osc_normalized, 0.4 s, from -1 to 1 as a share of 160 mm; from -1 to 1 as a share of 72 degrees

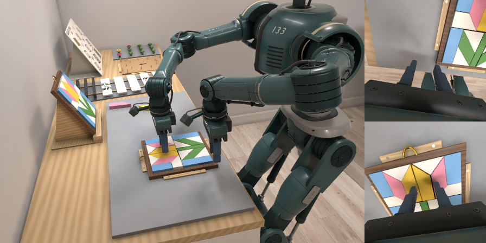R 497 39 51, -1 0 -100, 0 -100 0, 39. L 369 202 94, 0 -1 -100, -9 -100 1, 39. Base. Camera 613 993 645, -17 -87 -47, -97 22 -6

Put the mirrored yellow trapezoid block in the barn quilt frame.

[-0.068, -0.236, 0.280, -0.002, -0.004, 0.007, -0.44, 0.000, 0.000, 0.000, 0.000, 0.000, 0.000, 0.29, 0.000, 0.000, 0.000]
